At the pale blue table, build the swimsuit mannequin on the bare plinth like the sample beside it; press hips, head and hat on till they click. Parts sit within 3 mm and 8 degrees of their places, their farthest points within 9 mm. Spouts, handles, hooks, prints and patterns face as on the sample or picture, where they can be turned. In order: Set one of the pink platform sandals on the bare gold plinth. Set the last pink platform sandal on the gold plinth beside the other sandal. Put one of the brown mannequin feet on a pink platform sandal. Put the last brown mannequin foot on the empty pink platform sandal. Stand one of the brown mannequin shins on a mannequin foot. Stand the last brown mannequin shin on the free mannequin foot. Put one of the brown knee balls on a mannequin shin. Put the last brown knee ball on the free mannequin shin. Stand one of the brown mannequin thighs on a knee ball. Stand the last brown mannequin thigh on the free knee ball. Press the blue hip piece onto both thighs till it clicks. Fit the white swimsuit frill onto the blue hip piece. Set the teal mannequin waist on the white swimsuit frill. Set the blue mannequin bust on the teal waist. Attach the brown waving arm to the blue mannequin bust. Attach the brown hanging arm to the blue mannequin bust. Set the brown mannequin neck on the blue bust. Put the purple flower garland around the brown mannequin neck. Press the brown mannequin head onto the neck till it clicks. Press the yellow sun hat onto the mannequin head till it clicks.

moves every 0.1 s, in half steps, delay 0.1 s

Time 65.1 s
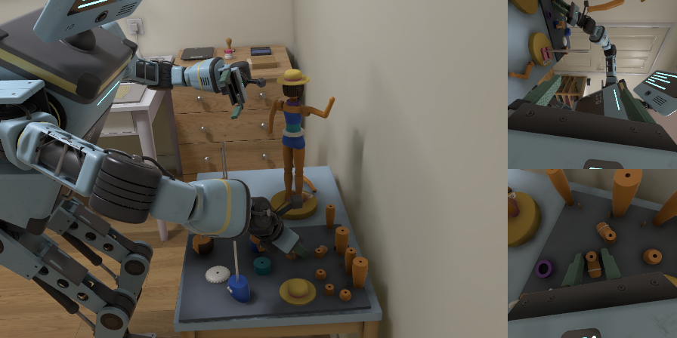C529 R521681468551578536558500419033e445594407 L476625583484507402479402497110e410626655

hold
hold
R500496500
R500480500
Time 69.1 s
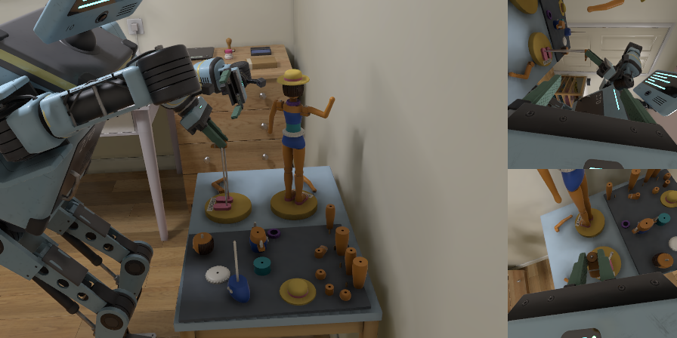C529 R476635524562578494490500401020e458564458 L476625583484507402479402497110e410626655

R500566500e510534513
R500570500e510540513
R500570500e510544513
R500568500e506546515
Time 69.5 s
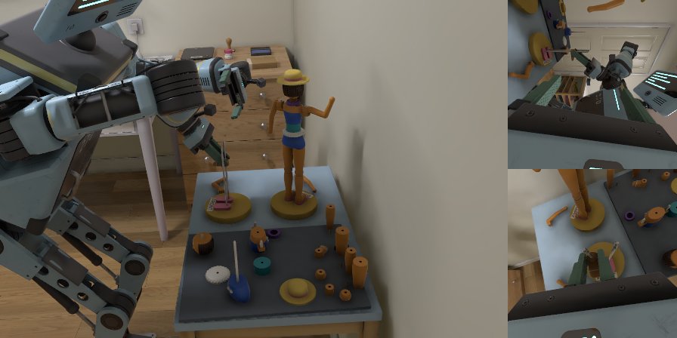C529 R476650524562578493490500401020e460571461 L476625583484507402479402497110e410626655

R500568500e506546513
R500570500e505546515
R500566500e503542516
R498564500e502544512
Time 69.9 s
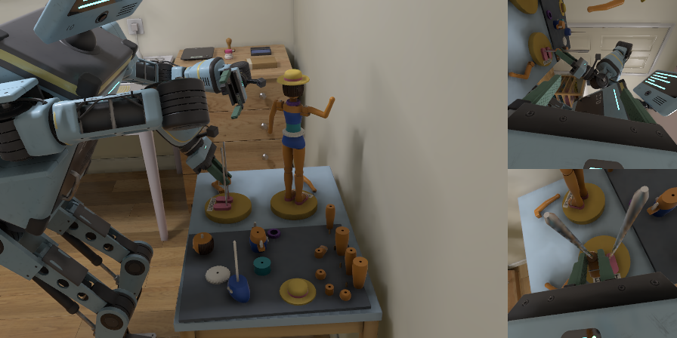C529 R476663525562578493489500401020e462581465 L476625583484507402479402497110e410626655

R500550500e501536506
R500534500e499524508
R500522500
R498516500
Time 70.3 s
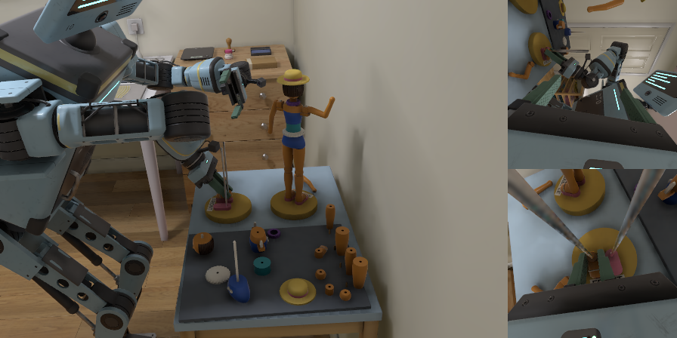C529 R476675525562578493490500401020e462589467 L476625583484507402479402497110e410626655

R500508500
hold
hold
R500502500500500500504
hold
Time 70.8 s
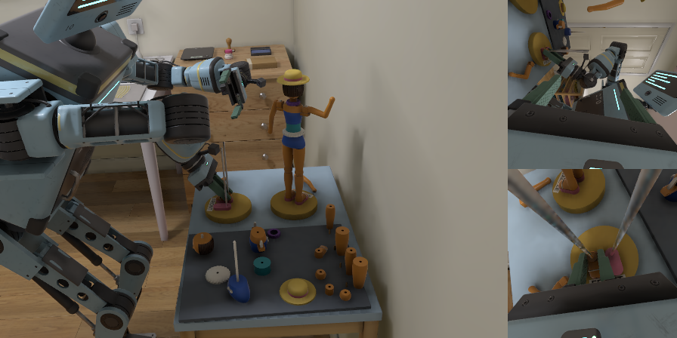C529 R476676525562578494490500401020e462590467 L476625583484507402479402497110e410626655

R492496501
R478486501
R466474503
R458466505e500478510
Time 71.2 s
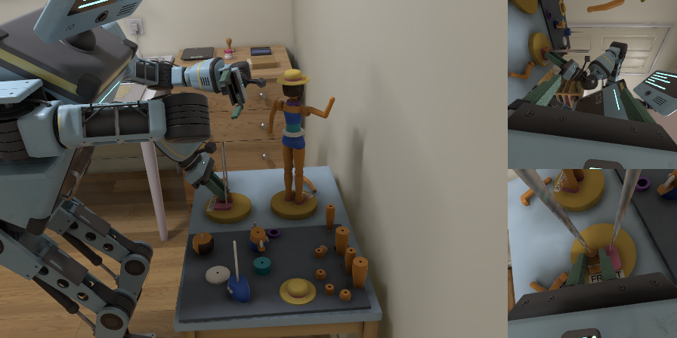C529 R472674525562578494490500401024e462590467 L476625583484507402479402497110e410626655

R462452504e499466508
R474430502e498458498
R488410498e497440484
R497400494e496434476
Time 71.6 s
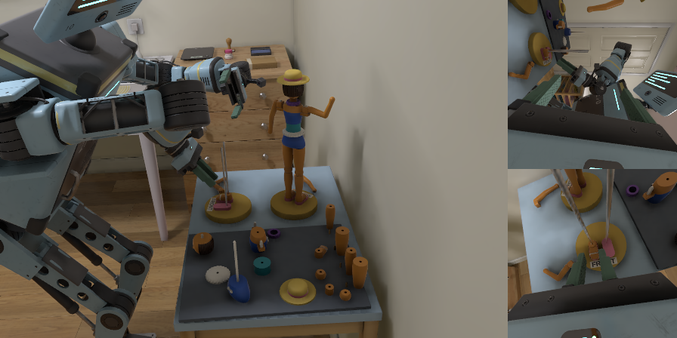C529 R465661525562578494490500401024e462583469 L476625583484507402478402497110e410626655

R503396491e491434469
R508396485500502500500e488432461
R512404472500506502500e486440450
R519406456500508500500e482440436
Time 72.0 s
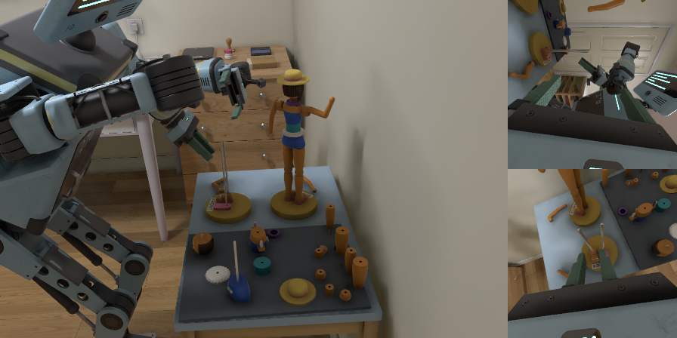C529 R466639523562578493489500401024e460569462 L476625583484507402479402497110e410626655

R526432437500508500500
R533470418498512500500
R544500408498514500500
R552520409500516500500e484514413
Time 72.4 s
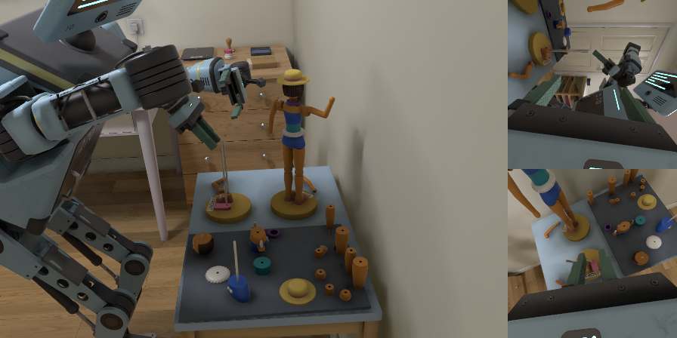C529 R473627508561578488481500402024e456560445 L476625583484507402479402497110e410626655

R559530416500516500500e484520428
R567532423500516500500e486526435
R574532429500516500500e488528451
R579534435500516500500e490524465
